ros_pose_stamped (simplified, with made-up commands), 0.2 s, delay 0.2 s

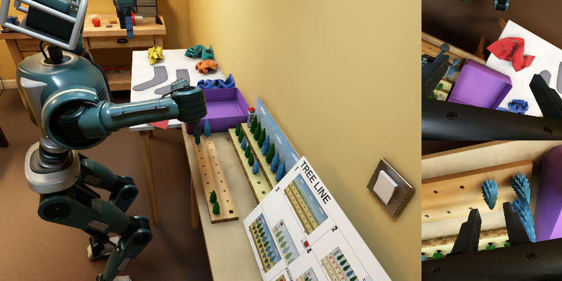R 467 -84 74, 31 -6 -95, 18 98 0, 31. L 269 103 446, 0 0 -100, 0 100 0, 110. Base. Camera 86 -974 758, 35 71 -61, 90 -42 3
right_pose: {position: {x: 0.4674, y: -0.0845, z: 0.0743}, orientation: {x: 0.091, y: 0.983, z: -0.014, w: 0.157}}
right_gripper: {position: 0.0310}
left_pose: {position: {x: 0.2692, y: 0.1034, z: 0.4455}, orientation: {x: -0.001, y: 1.000, z: -0.001, w: 0.000}}
left_gripper: {position: 0.1100}
base: {forward: 0.0000, left: 0.0000, turn_left: 0.000}

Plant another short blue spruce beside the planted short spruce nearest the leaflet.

right_pose: {position: {x: 0.4674, y: -0.0848, z: 0.0527}, orientation: {x: 0.091, y: 0.983, z: -0.014, w: 0.156}}
left_pose: {position: {x: 0.2692, y: 0.1033, z: 0.4455}, orientation: {x: -0.001, y: 1.000, z: -0.001, w: 0.000}}
base: {forward: -0.0001, left: -0.0001, turn_left: 0.000}
